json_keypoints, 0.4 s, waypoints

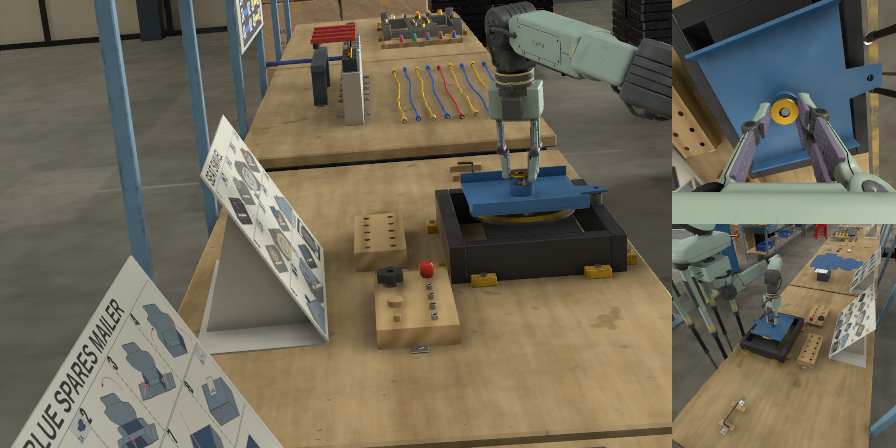R 602 -92 140, -3 -9 -100, -95 31 0, 33. Base. Camera 856 1699 614, 4 -96 -29, -100 -1 -9
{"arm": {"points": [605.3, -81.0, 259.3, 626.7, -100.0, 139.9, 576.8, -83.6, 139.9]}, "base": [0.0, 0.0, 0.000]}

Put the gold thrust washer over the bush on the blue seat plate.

{"arm": {"points": [604.0, -81.7, 255.9, 610.1, -95.6, 136.4, 591.0, -89.3, 136.4]}}
